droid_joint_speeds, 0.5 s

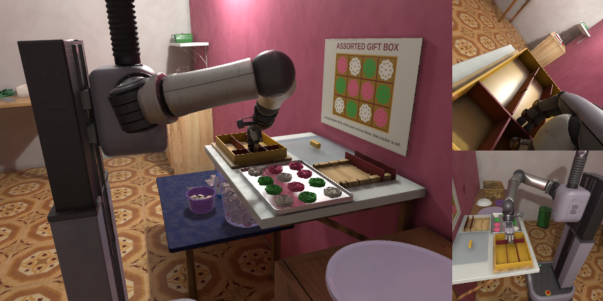R joints 105 24 64 107 -66 -29 -24, 405 113 29, 1 5 -100, -1 100 5, 13, tips 12 26 104, 20 52 105, 5 52 105, -8 34 55. Torso joints 700. Base. Camera 102 -879 382, 20 93 -32, 97 -22 -4

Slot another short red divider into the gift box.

[0.29, 0.14, -0.04, 0.06, -0.02, -0.03, 0.43, 0.83, 0.000, 0.000, 0.000, 0.000, 0.000, 0.000, 0.000, 0.000, 0.000, 0.000, 0.000, 0.000, 0.001, 0.000, 0.000, 0.000]
